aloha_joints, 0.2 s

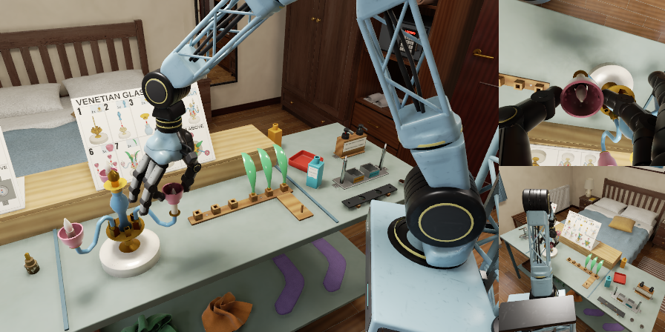R joints 2 22 -1 110 4 45 -61, 670 -24 1096, 4 4 -100, 57 82 6, 46, tips 0 -36 175, 30 95 176, 0 33 178, -30 95 176. Torso joints 567. Base. Camera 283 652 1651, 22 -81 -54, -96 -27 1
[0.043, 0.389, -0.018, 1.923, 0.067, 0.787, -1.065, 0.30, 0.000, -0.036, 0.175, 0.030, 0.095, 0.176, 0.000, 0.033, 0.178, -0.030, 0.095, 0.176, 0.567, 0.000, 0.000, 0.000]

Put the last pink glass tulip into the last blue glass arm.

[0.045, 0.422, -0.014, 1.939, 0.069, 0.736, -1.068, 0.21, 0.000, -0.022, 0.172, 0.030, 0.095, 0.176, 0.000, 0.011, 0.172, -0.030, 0.095, 0.176, 0.567, 0.000, 0.000, 0.000]
